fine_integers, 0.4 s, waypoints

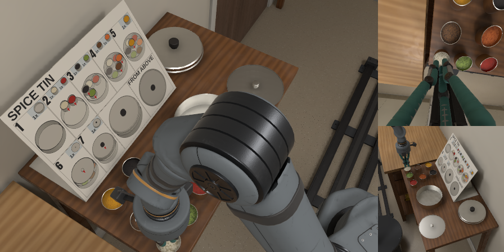R 405 134 79, 0 0 -100, 79 -61 0, 12. Camera 240 318 914, 27 -46 -85, -86 -52 0
40495,13381,7941,-28193,-13848,17,1163

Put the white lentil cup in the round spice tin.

40436,13322,7553,-28186,-13836,-18,1167
